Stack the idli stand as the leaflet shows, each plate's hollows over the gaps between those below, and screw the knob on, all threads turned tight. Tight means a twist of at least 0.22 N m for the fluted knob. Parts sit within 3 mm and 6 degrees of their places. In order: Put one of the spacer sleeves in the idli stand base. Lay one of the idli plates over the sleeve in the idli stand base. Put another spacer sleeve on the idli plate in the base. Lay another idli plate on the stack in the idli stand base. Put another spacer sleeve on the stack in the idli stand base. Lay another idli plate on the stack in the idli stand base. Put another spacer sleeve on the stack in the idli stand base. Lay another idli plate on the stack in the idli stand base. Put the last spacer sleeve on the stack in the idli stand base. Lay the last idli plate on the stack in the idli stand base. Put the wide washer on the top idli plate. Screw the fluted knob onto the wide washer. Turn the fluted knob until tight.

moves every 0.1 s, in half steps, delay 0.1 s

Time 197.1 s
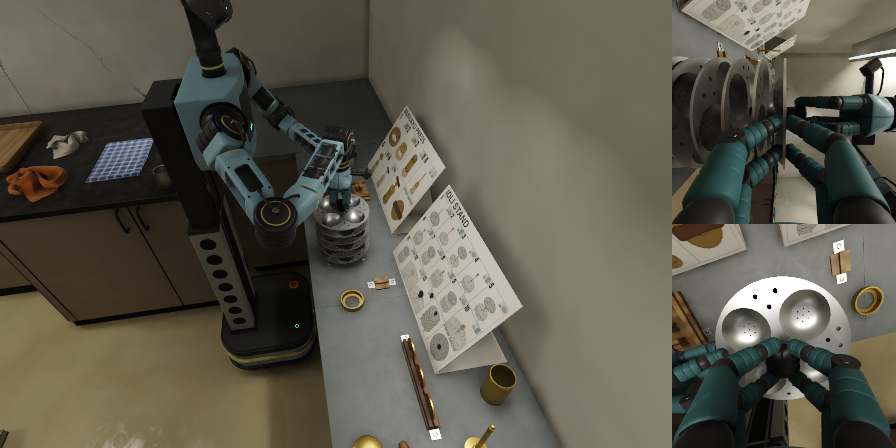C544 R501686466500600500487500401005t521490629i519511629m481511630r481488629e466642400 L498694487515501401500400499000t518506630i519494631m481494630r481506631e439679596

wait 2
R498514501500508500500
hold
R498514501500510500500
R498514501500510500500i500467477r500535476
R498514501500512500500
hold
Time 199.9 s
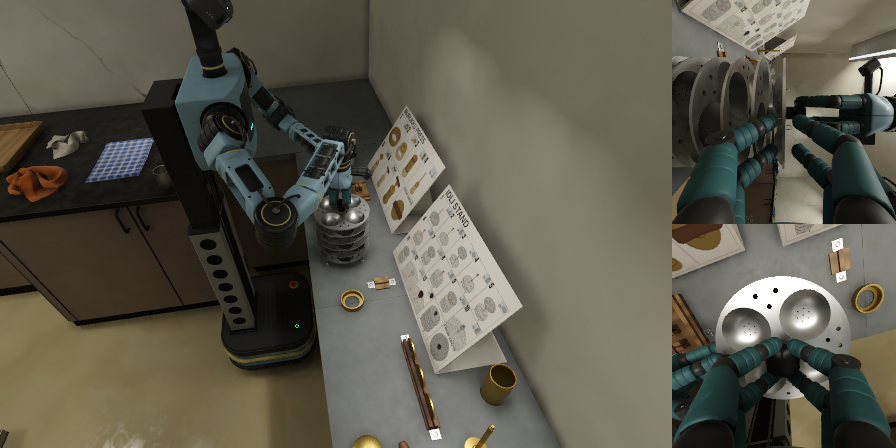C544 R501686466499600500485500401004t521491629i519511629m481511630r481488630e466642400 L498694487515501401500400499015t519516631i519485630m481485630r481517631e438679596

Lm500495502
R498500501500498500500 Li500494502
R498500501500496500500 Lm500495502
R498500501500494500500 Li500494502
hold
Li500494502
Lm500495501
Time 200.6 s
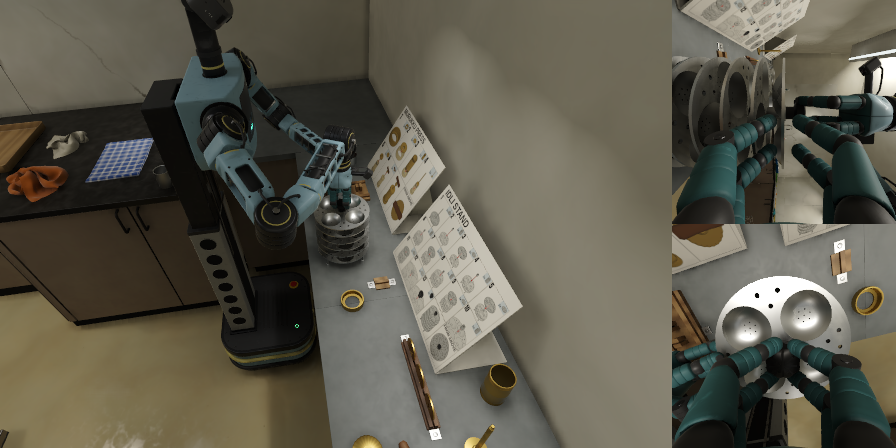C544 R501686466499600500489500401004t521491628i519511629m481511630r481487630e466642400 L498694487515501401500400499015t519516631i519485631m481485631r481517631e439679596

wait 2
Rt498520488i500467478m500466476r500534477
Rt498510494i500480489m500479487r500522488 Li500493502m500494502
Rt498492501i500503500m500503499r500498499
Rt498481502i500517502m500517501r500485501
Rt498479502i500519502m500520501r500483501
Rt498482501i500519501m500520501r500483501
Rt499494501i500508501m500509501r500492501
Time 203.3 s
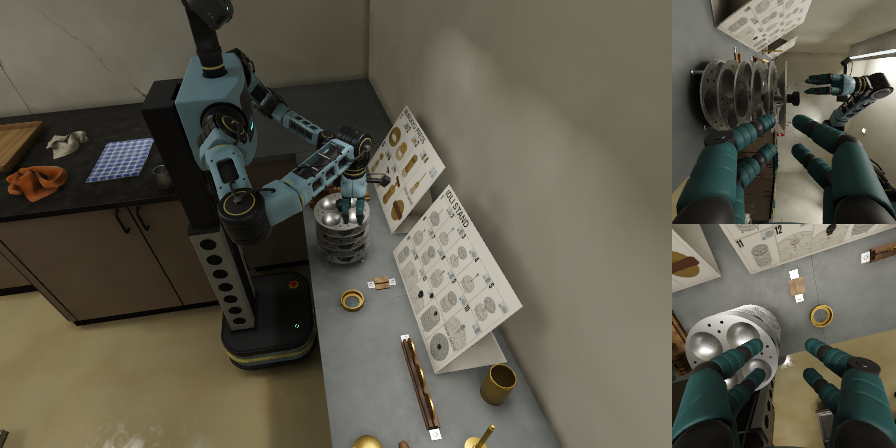C544 R511673438499600501488501401043t519471631i519530631m481530631r481471631e452627390 L494694511514501401501400499016t519516631i519484631m481483631r481517631e428675611

R539502376
R538504375
R539506376
R539506379
R537506386
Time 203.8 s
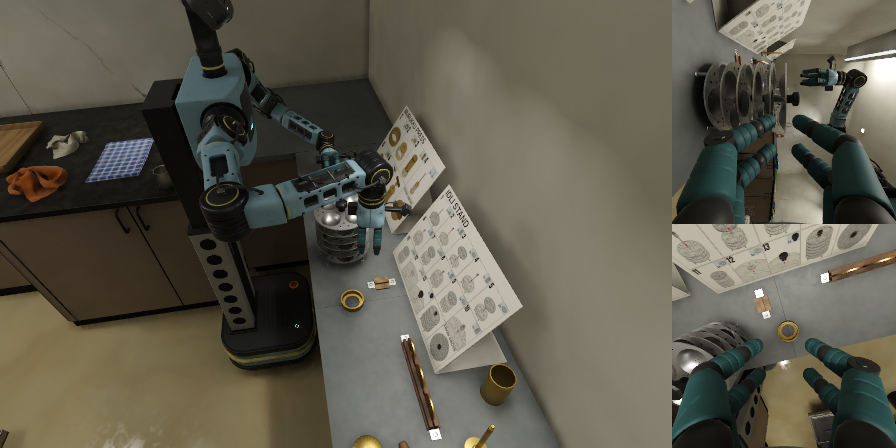C544 R520674411499600501488501401043t519471631i519530631m481530631r481471631e447621388 L495695512515501401501400500016t519516631i519484631m481483631r481517631e427675611

R533508400
R526506423497498500500
R516504449
R507502474
hold
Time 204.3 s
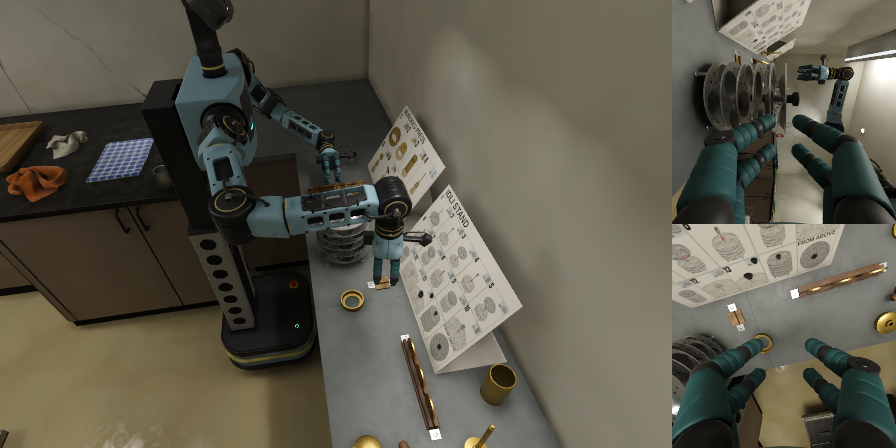C544 R527675390499600501488501401043t519471631i519530631m481530631r481471631e451625389 L495695512515501401501400500016t519516631i519484631m481483631r481517631e427675611

hold
hold
hold
hold
R498498504
hold
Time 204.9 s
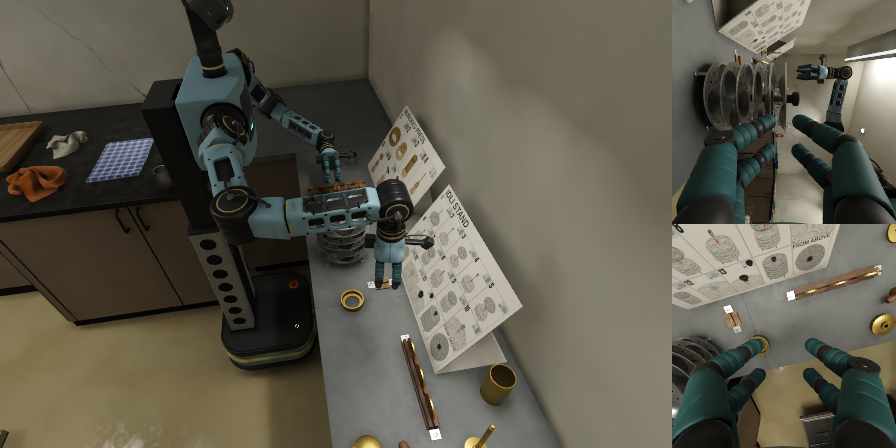C544 R527675389499600500488500401043t519471631i519530631m481530631r481471631e451625389 L495695512515501401501400500016t519516631i519484631m481483631r481517631e427675611

hold
hold
hold
hold
hold
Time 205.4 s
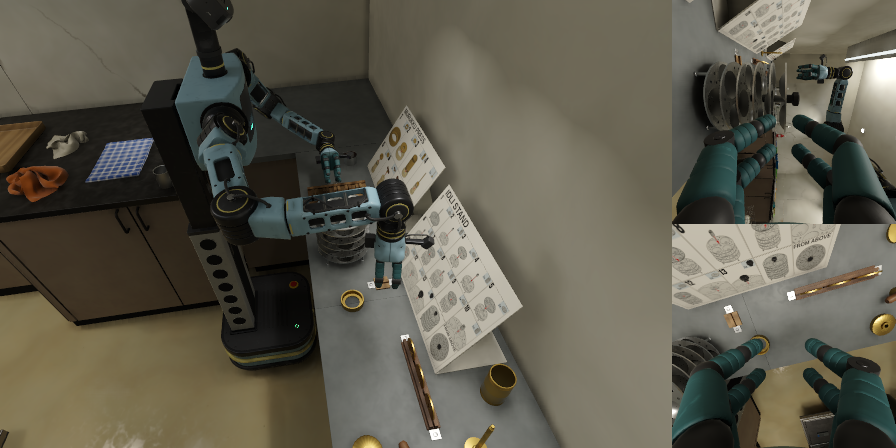C544 R527675389499600500488500401043t519471631i519530631m481530631r481471631e451625389 L495695512515500401501400500016t519516631i519484631m481483631r481517631e427675611

hold
hold
R497498502
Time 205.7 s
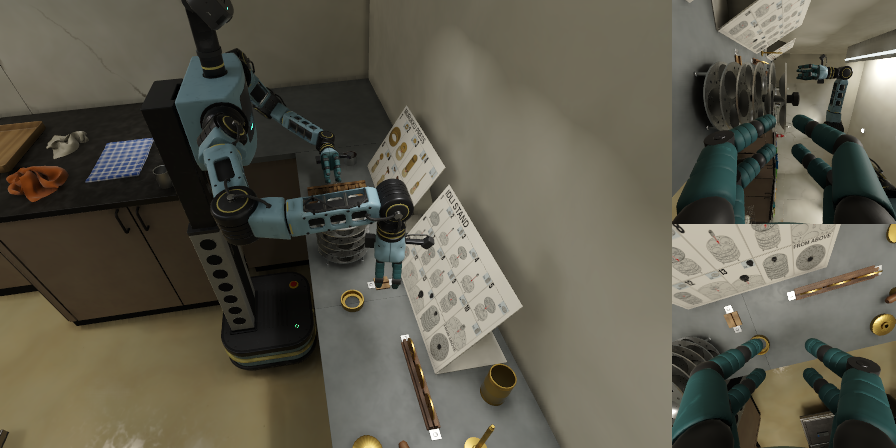C544 R527675389499600500488500401043t519471631i519530631m481530631r481471631e451625389 L495695512515500401501400500016t519516631i519484631m481483631r481517631e427675611

done
